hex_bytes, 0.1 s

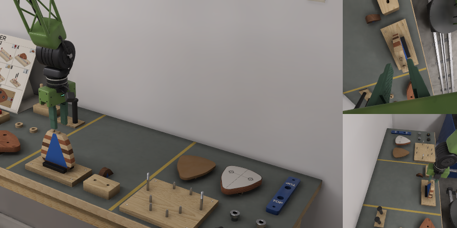R -323 717 1474, 0 100 0, -59 0 -81, 32. Base. Camera 883, 2 41 91, 100 -4 0

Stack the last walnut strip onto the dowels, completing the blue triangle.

8397C87F87FE7FF8E6B24800800800
